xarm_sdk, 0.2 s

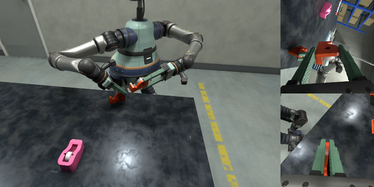R 330 -328 63, 16 64 -75, 97 -25 -1, 8. L 441 -281 157, -17 -96 -23, 38 -28 88, 56. Camera 890 -677 554, -62 50 -61, 62 78 2
right.set_servo_cartesian([329.9, -328.2, 62.9, -179.5, -41.3, 75.5])
right.set_gripper_position(88)
left.set_servo_cartesian([440.5, -280.9, 156.7, 104.5, 24.1, -4.1])
left.set_gripper_position(591)

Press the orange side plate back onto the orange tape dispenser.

right.set_servo_cartesian([337.2, -321.9, 101.6, -175.2, -42.9, 73.6])
right.set_gripper_position(0)
left.set_servo_cartesian([440.4, -280.8, 156.9, 104.4, 24.1, -4.1])
left.set_gripper_position(486)
